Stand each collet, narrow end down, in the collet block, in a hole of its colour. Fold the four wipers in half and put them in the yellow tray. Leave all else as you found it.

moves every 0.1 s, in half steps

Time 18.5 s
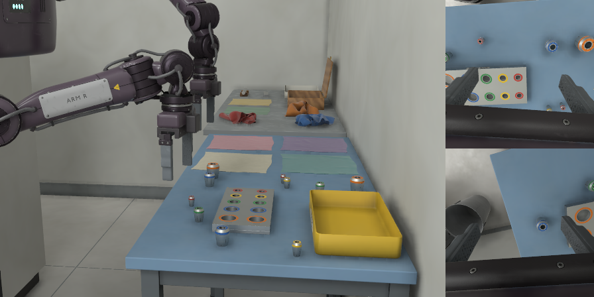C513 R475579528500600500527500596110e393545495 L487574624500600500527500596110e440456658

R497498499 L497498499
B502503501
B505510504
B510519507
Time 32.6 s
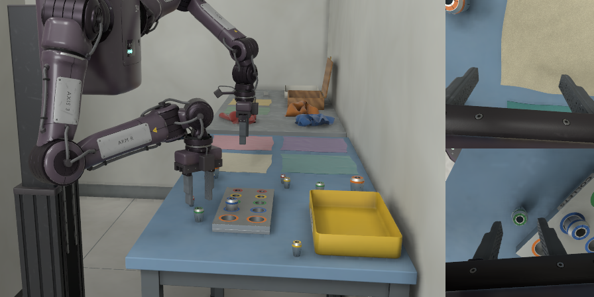C513 R485611571500600500580500560047e414572521 L518599691500600500513500599110e467481718

R496532499
R496536499
R497534499
R497520497
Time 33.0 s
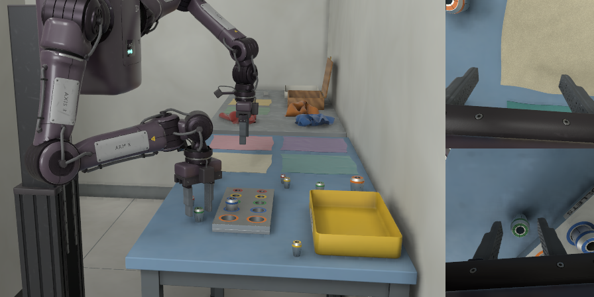C513 R484619571500600500580500560047e411572524 L518599691500600500513500599110e467481718

R497506497
hold
hold
R499498498500500500469
hold
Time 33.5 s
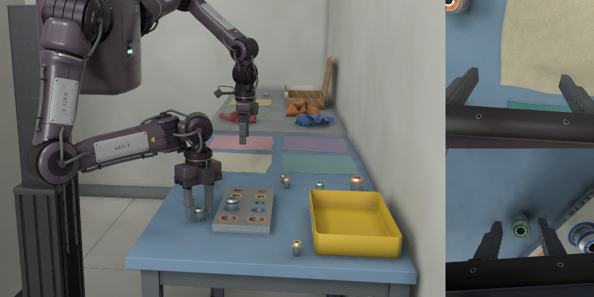C513 R485619571500600500580500560047e410572524 L518599691500600500513500599110e467481717

hold
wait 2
R497500499
hold
hold
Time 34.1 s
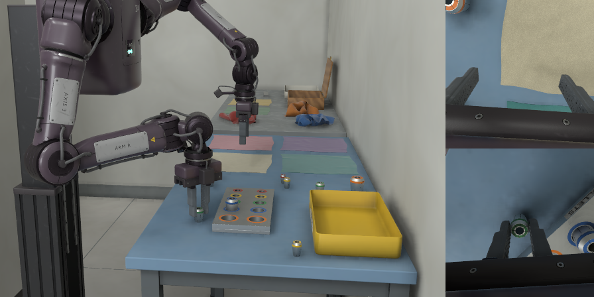C513 R485619571500600500580500560025e410572524 L518599691500600500513500599110e467481717

R497478499
R499458504
R510460528
R519474555
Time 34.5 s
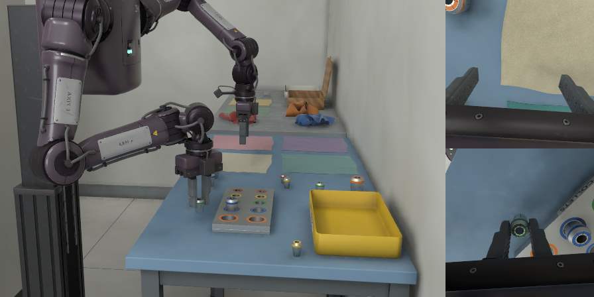C513 R485613574500600500580500560025e415573523 L518599691500600500513500599110e467481717

R526486569
R529494572
R536498568499498498500
R545498556
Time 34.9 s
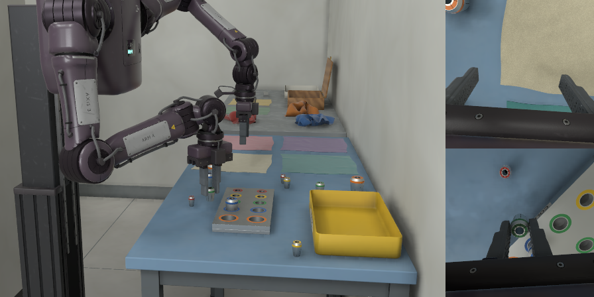C513 R493611590500600499580501560025e428574532 L518599691500600500513500599110e467481718

R555498530
R558498508
R548502498
R534506499
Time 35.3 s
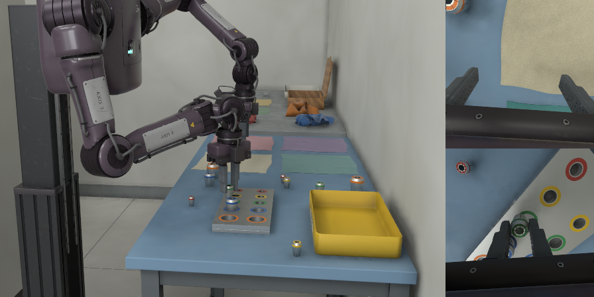C513 R505611594500600499580501560025e436573541 L518599691500600500513500599110e467481718

R515504499
hold
R497498499
hold
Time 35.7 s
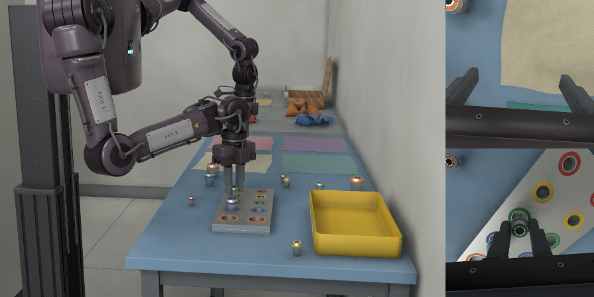C513 R507612594500600499580500560025e437573542 L518599691500600500513500599110e467481718

R499500498
R501502496
R501504496
R499508496500502500500
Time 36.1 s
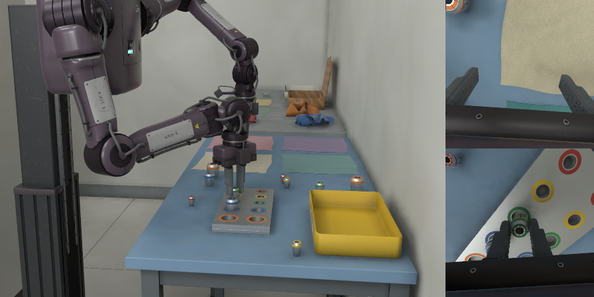C513 R508613594500600499580500560025e436573542 L518599691500600500513500599110e467481718

R497512499
R497514499
R497512499502500499500
R497508499
